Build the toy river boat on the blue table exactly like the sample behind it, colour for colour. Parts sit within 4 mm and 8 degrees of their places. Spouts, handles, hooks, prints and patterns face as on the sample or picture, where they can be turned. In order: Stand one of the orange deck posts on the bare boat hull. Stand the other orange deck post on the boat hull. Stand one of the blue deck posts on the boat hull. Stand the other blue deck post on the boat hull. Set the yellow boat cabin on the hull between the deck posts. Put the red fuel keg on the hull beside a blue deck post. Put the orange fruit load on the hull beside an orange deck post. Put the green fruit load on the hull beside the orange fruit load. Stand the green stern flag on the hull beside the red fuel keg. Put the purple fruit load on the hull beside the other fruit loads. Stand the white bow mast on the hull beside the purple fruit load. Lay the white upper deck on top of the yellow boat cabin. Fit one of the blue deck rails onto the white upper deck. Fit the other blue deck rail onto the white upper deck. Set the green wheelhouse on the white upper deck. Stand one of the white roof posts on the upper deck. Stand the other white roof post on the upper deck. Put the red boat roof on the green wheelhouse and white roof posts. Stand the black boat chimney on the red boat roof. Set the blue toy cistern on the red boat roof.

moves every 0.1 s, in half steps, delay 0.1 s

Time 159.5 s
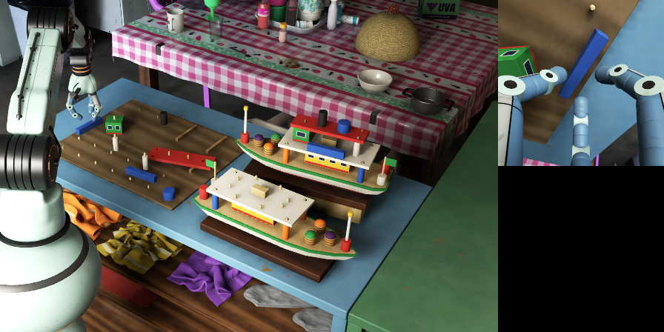C535 R377766697500600500420500559035t500474647i522513646m478513646e383662620

hold
hold
R498508496
R498518493
R498526496
R498526499
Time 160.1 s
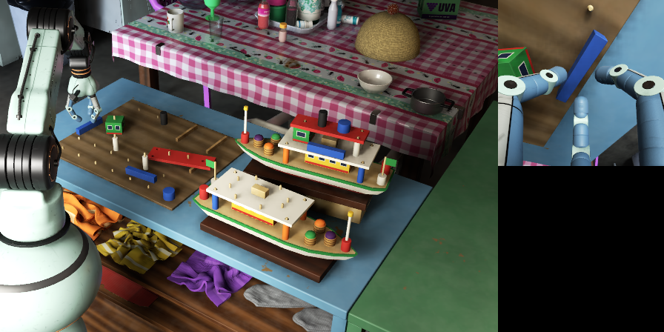C535 R377768696500600501419500559035t500474647i522513646m478513646e383662621

R500520500
R500514500
R500508500
hold
Rt500505500i496498500m504498500
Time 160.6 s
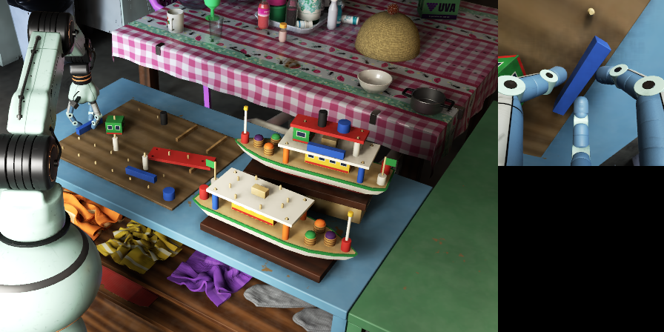C535 R377773696500600501419500559035t500474647i522513646m478513646e383665622

hold
Rt500505500i496498500m504498500
Rt500505500i496498500m504498500
Rt500505500i496498500m504498500
Rt500503500i496497500m504497500
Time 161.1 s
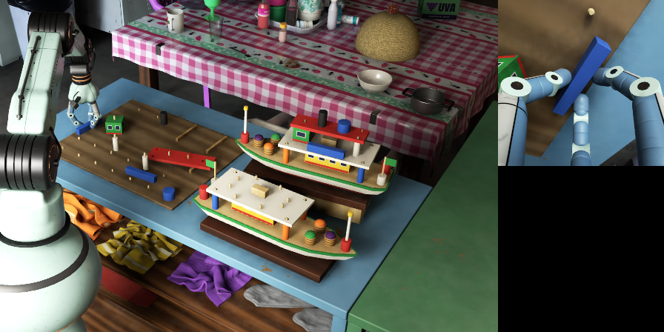C535 R377773696500600501419500559025t500480647i518511647m482511647e383665622

Rt500499500i496497500m500499500
Ri495496500
Ri495496499
Rt500504499i498498499m503498499
Rt500508497i495497497m508496497
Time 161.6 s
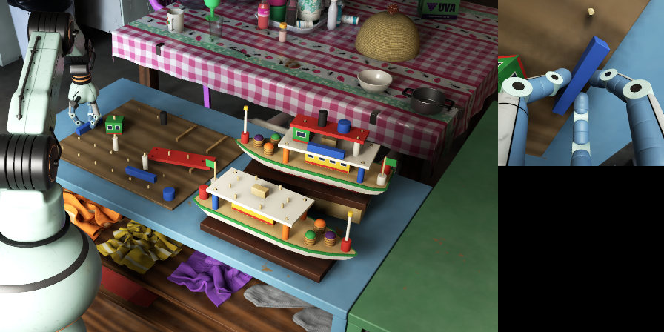C535 R377773696500600501419500559021t500479647i513508647m483510647e383665622

Rt500509497i495496497m508495497
Ri495495497
Ri496494497m503495498
Rm501495498
Ri497494497
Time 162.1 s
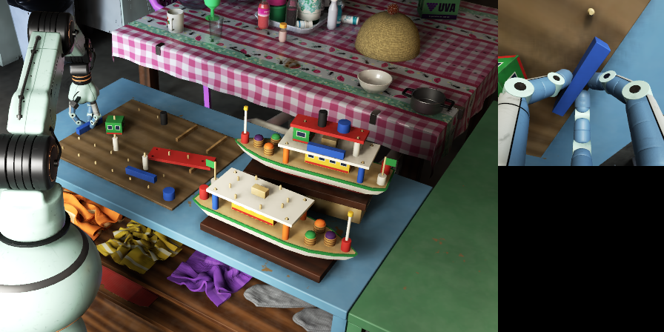C535 R377773696500600501419500559016t500481647i511509646m488509646e383665622

Ri496495497m504496498
R501496498
R503480497499500502500
R508458494499502502500
R523440483500506500500
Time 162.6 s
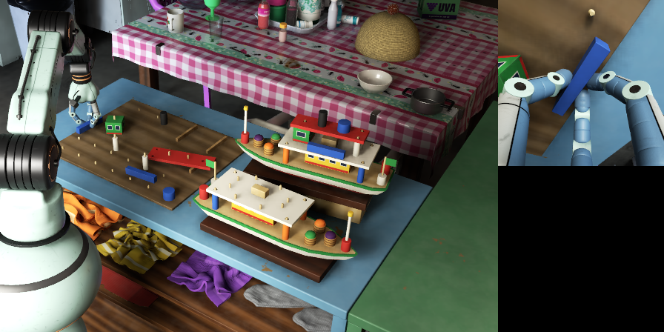C535 R377771696500600500419499559015t500481647i510508645m489509645e383664621

R539426471500512500500
R555428458499516502500
R566438449499520502500
R574454443497522500500
R580462437497524500500
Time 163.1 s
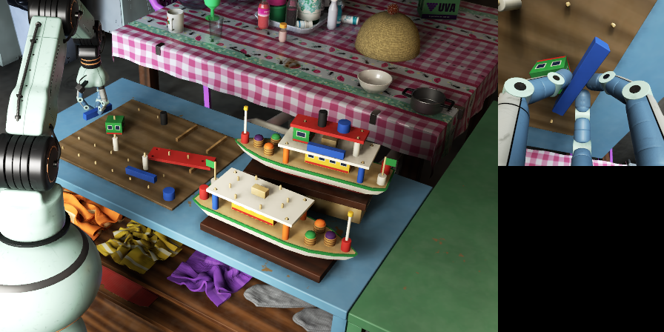C535 R389753687499600501427499569015t500481647i510508645m489508645e390647612

R581470435497524500500
R582472437498526499500
R581472438498526499500
R581472435497526500500
R581474435497524500500
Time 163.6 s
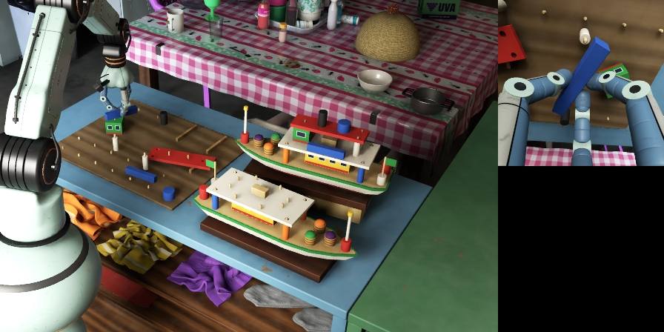C535 R411744669499600500446499584015t500481647i510508645m489508645e400633598

R584474435497524500500
R584474435497524500500
R584476435498526499500
R584476435497526497500
R584476435496524499500
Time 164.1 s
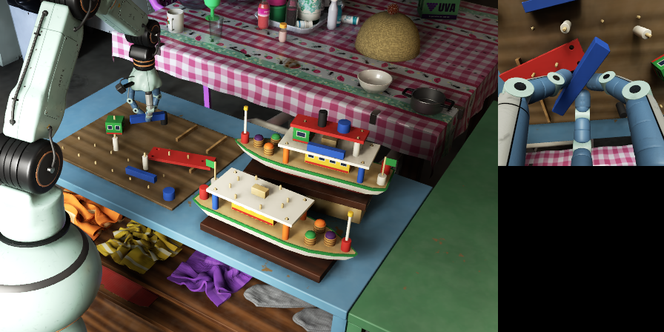C535 R434738651498600499467500594015t500481647i510508645m489508645e408626586

R581478435497524500500m502495498
R582480437498526499500
R582480437498526499500
R584480435497524500500m503496498
R584480435497524500500
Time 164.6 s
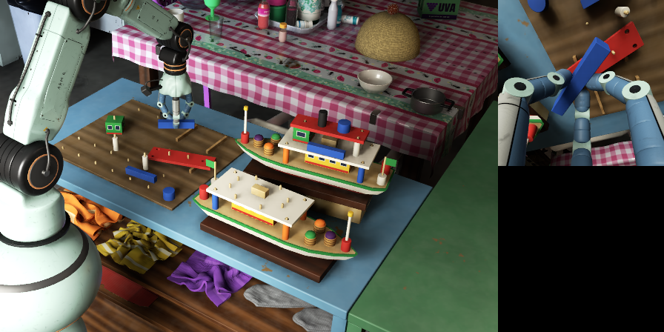C535 R457731633497600499491501600014t500481647i510508645m489508645e415622576

R584484435497526497500
R582494434497526497500
R585502434497526500500
R584506435497526500500
R586510432497526497500
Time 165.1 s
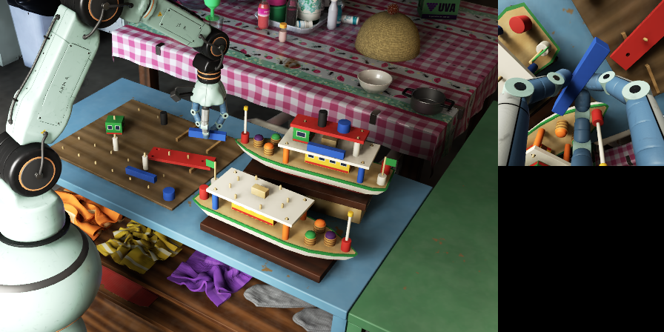C535 R480728615497600497515503599014t500481647i510508645m489508645e424623570

R585510434497526497500
R581510435498524499500
R584512435498524499500
R581514438497524497500
R573514442497522497500
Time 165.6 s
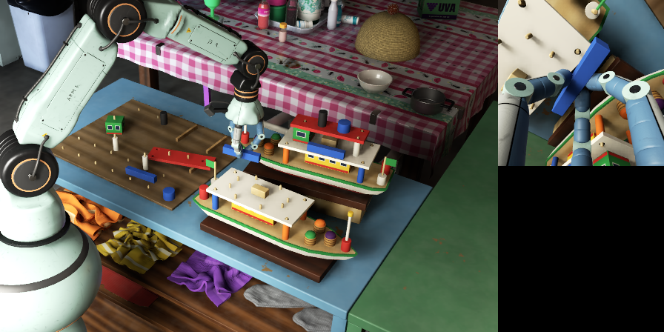C535 R504731597496600497538504592014t500481647i510508645m489508645e437629565

R561512452498518499500
R543514466498514499500
R528518477498510499500
R514512491
hold
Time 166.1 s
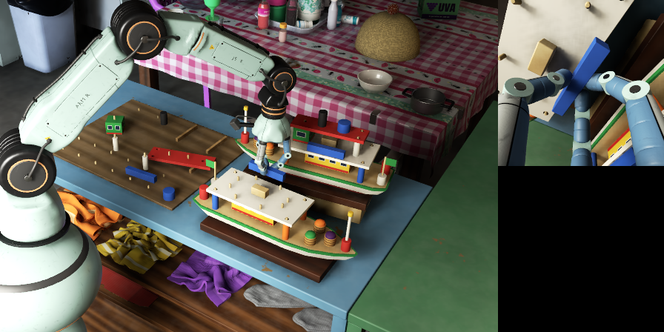C535 R518735585496600496552506585014t500481647i510508645m489508645e447636562

hold
hold
R500500500498500499500
R500504500493502499500
R500508503490504499500
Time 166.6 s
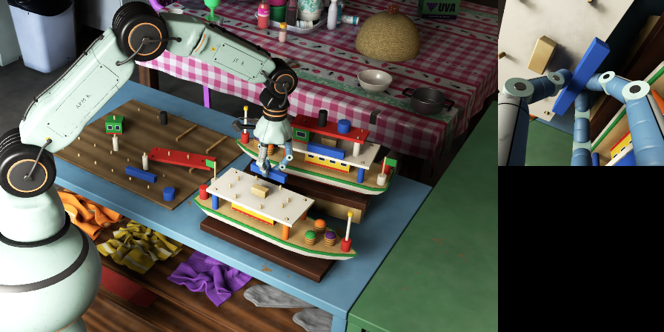C535 R519736585497600495553506585014t500481647i510508645m489508645e447636562

R500510503493502499500
R500510500
R500510500499500502500
R500510500
R500510500
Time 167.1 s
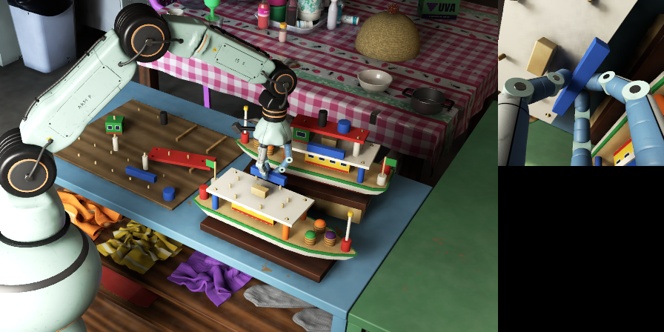C535 R519738585497599490554510583014t500481647i510508645m489508645e448638564

R500508500
R500508500
R500510500
R500510500
R500510500
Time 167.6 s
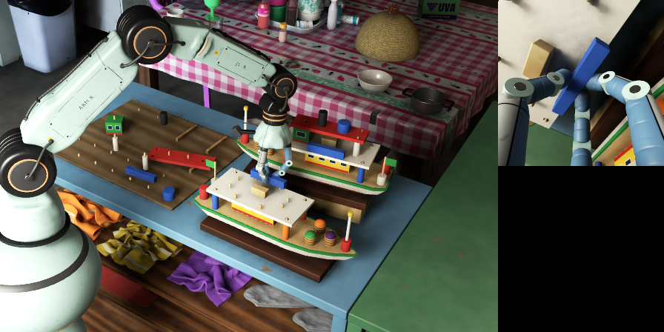C535 R519741585496599490554510583014t500481647i510508645m489508645e449639565

R500510500
R500508500
R500504500
hold
hold
Rt500506497i498497498m501497498
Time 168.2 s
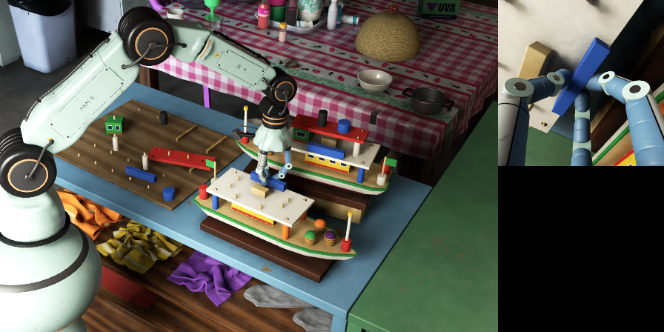C535 R519743585496599490554510583014t500481647i510508645m490508645e450640565

Rt500501498i503500500m496500500
Rt500496499i509503501m491503501
R500502500t500495500i511504502m490504502
Rt500495500i511504502m490504502
Ri506502501m495502501
Rt500499500i502501500
hold
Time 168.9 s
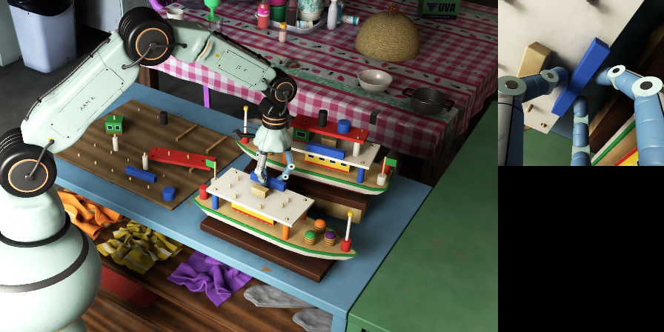C535 R519743585496599490554510583034t500475646i521512647m479512647e450640565

R500488500
R499470502
R482456508
R457454521503500500500
R433460534503498500500
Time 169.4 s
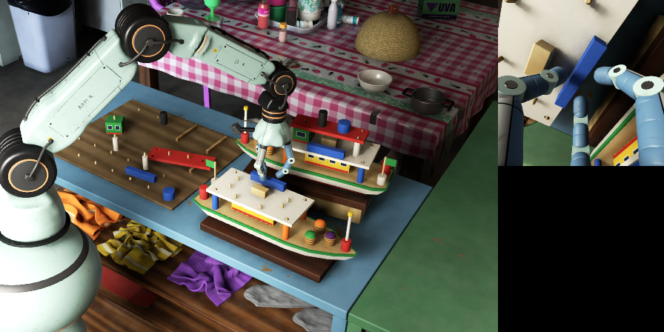C535 R518738586497599490554510583034t500475647i521512646m478512647e447637564

R416474541503496500500
R409486545
R408492547503498500500
R407496548504498501500
R405500547504498501500
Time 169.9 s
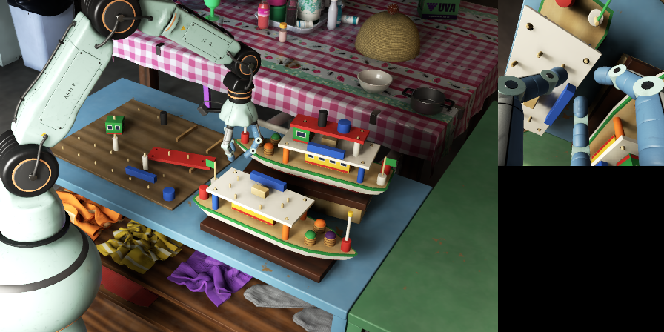C535 R495731597498600492552507585034t500475647i521512646m478512647e431625566

R407506546503496500500
R409514545503496500500
R412526542504498501500
R415538542504498501500
R418546542
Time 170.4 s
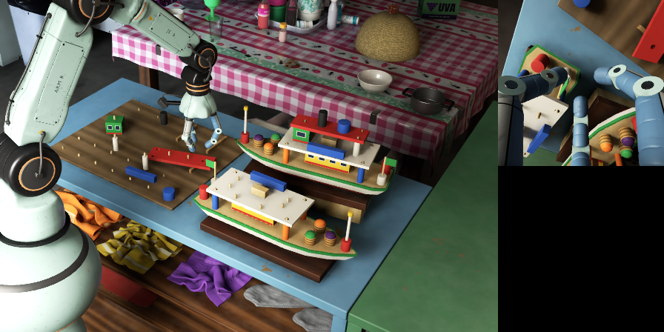C535 R470734610499600496550504586034t500475647i521512646m478512647e418619567

R419548541503498500500
R416550541504498501500
R417552539504498501500
R420552539504496501500
R423552539
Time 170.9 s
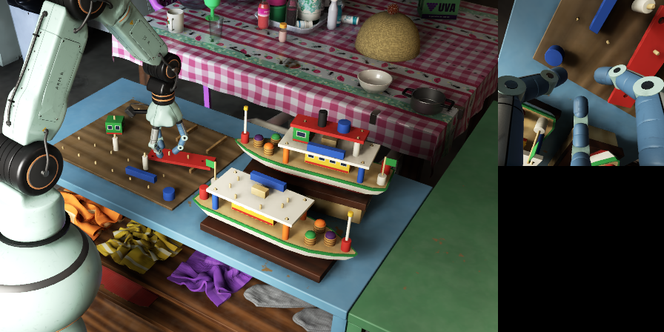C535 R447748621499600498549502587034t500475646i521512646m478512647e413621575

R430552534503498500500
R442548529
R460542521503498500500
R479538511
R492528503
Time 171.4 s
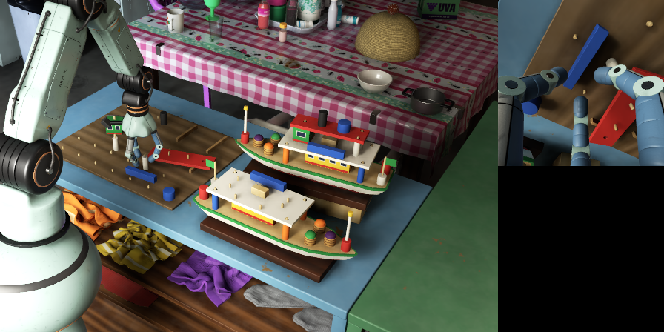C535 R429762630500600500547500588034t500475646i521512646m478512647e410627586

hold
R500502500
hold
hold
R503510503
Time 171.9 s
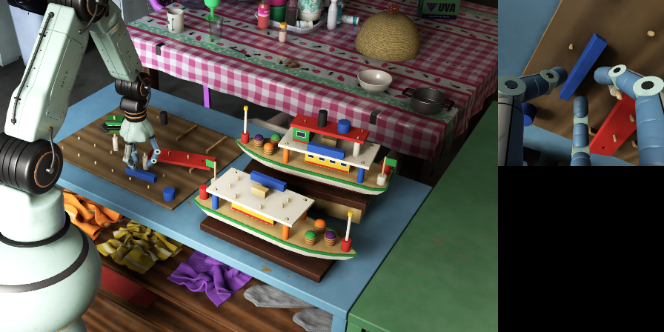C535 R428765630500600500546500589034t500475647i521512646m478512647e411629589

R505522504502500501500
R505530504
R502530501
R500522500
R498516499
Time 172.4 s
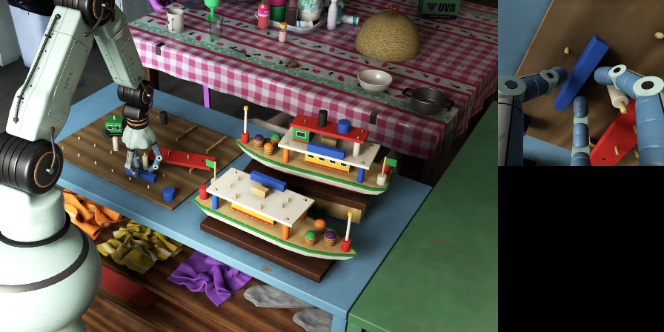C535 R429772631499600501546500589034t500475647i521512646m478512647e413632593

hold
R500502500
Rt500505500i496498500m504498500
hold
Rt500505500i496498500m504498500
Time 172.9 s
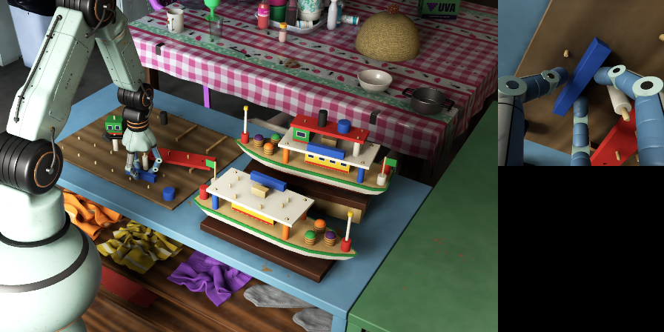C535 R429773631499600501546500589030t500477647i520512646m480512647e413634594

Rt500505500i496498500m504497500
Rt500505500i496498500m504497500
Rt500499500i496497500m502499500
Rt500499500i496497500m500500499
Rt500499499i495496499
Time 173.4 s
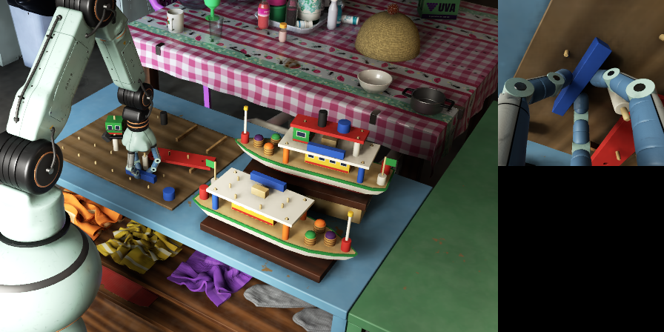C535 R429773631499600501546500589022t500480647i515510647m484510647e413634594

Ri495496500m499500500
Rt500503499i498498499m502498500
Rt500507498i495496497m506496498
Rt500508497i495496496m508495497
Rt500508497m506496497
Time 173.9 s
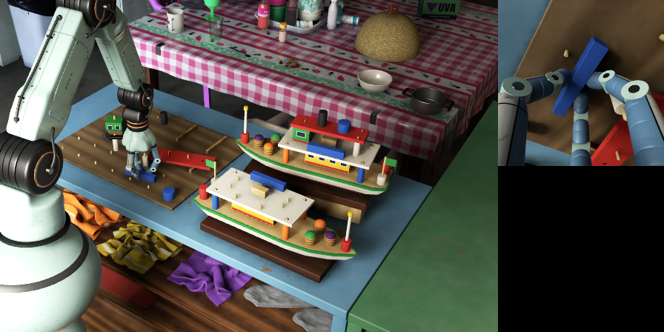C535 R429773631499600501546500589017t500480647i511508646m486509646e413634594

Ri497495497m503497498
Ri496495498m503497498
hold
hold
R500480500
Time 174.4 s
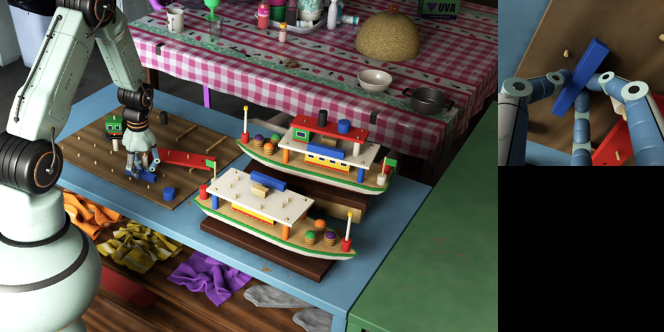C535 R429773631499600501546500589015t500481647i510508646m488509645e413634594

R503458497
R516442485
R532432472
R550436459497502500500
R563444446
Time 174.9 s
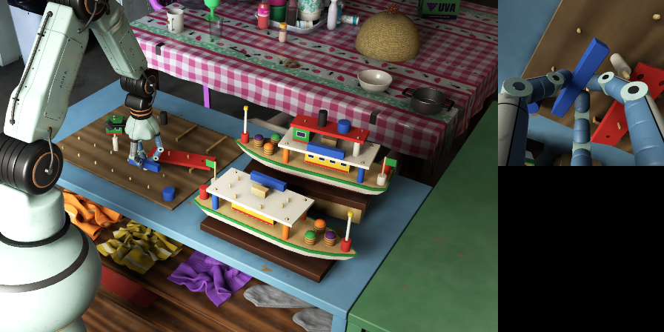C535 R434759627499600501547499588015t500481647i510508646m488509645e412626585

R567450442497502500500
R570450442497504500500
R571452440497504500500
R571456440497502500500
R573454439497502500500
